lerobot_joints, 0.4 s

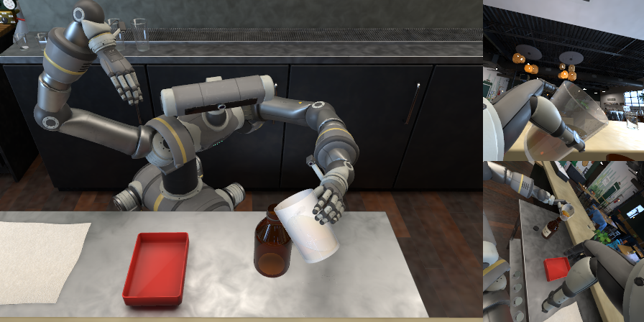R joints 91 129 34 101 -38 115 -147, 310 -301 380, 0 0 -100, 100 0 0, 81, tips 13 -10 103, 18 89 104, 3 90 105, -11 90 102, -24 88 86. L joints 151 7 -100 60 -131 -22 -77, 835 -209 252, -8 -96 -26, -66 25 -71, 81, tips 12 11 103, 17 -89 104, 3 -85 106, -11 -84 103, -23 -88 85. Torso joints 55. Camera 1132 -704 838, -56 55 -62, 71 71 0
{"right_j1.pos": 91.0, "right_j2.pos": 129.1, "right_j3.pos": 34.0, "right_j4.pos": 100.6, "right_j5.pos": -37.8, "right_j6.pos": 115.3, "right_j7.pos": -147.0, "right_grip.pos": 100, "right_thumb_x.pos": 12.5, "right_thumb_y.pos": -10.4, "right_thumb_z.pos": 103.3, "right_index_x.pos": 17.8, "right_index_y.pos": 89.0, "right_index_z.pos": 104.3, "right_middle_x.pos": 3.3, "right_middle_y.pos": 89.6, "right_middle_z.pos": 105.3, "right_ring_x.pos": -10.6, "right_ring_y.pos": 89.9, "right_ring_z.pos": 102.2, "right_little_x.pos": -23.7, "right_little_y.pos": 87.8, "right_little_z.pos": 85.8, "left_j1.pos": 151.4, "left_j2.pos": 7.1, "left_j3.pos": -99.8, "left_j4.pos": 59.5, "left_j5.pos": -130.9, "left_j6.pos": -21.9, "left_j7.pos": -77.3, "left_grip.pos": 100, "left_thumb_x.pos": 12.0, "left_thumb_y.pos": 10.9, "left_thumb_z.pos": 103.0, "left_index_x.pos": 17.3, "left_index_y.pos": -89.5, "left_index_z.pos": 104.1, "left_middle_x.pos": 3.0, "left_middle_y.pos": -84.6, "left_middle_z.pos": 106.1, "left_ring_x.pos": -10.5, "left_ring_y.pos": -83.5, "left_ring_z.pos": 103.1, "left_little_x.pos": -23.4, "left_little_y.pos": -88.1, "left_little_z.pos": 85.4, "t1.pos": 55.1}

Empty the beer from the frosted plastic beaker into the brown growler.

{"right_j1.pos": 91.0, "right_j2.pos": 129.1, "right_j3.pos": 34.0, "right_j4.pos": 100.7, "right_j5.pos": -37.7, "right_j6.pos": 115.4, "right_j7.pos": -147.0, "right_grip.pos": 100, "right_thumb_x.pos": 12.5, "right_thumb_y.pos": -10.3, "right_thumb_z.pos": 103.3, "right_index_x.pos": 17.8, "right_index_y.pos": 89.0, "right_index_z.pos": 104.3, "right_middle_x.pos": 3.3, "right_middle_y.pos": 89.6, "right_middle_z.pos": 105.3, "right_ring_x.pos": -10.6, "right_ring_y.pos": 89.9, "right_ring_z.pos": 102.2, "right_little_x.pos": -23.7, "right_little_y.pos": 87.8, "right_little_z.pos": 85.8, "left_j1.pos": 149.4, "left_j2.pos": 7.7, "left_j3.pos": -97.0, "left_j4.pos": 60.5, "left_j5.pos": -131.7, "left_j6.pos": -22.7, "left_j7.pos": -82.2, "left_grip.pos": 87, "left_thumb_x.pos": 11.5, "left_thumb_y.pos": -18.2, "left_thumb_z.pos": 107.1, "left_index_x.pos": 17.5, "left_index_y.pos": -80.5, "left_index_z.pos": 107.1, "left_middle_x.pos": 3.3, "left_middle_y.pos": -72.3, "left_middle_z.pos": 106.1, "left_ring_x.pos": -10.5, "left_ring_y.pos": -79.5, "left_ring_z.pos": 104.1, "left_little_x.pos": -23.4, "left_little_y.pos": -87.2, "left_little_z.pos": 85.6, "t1.pos": 55.3}
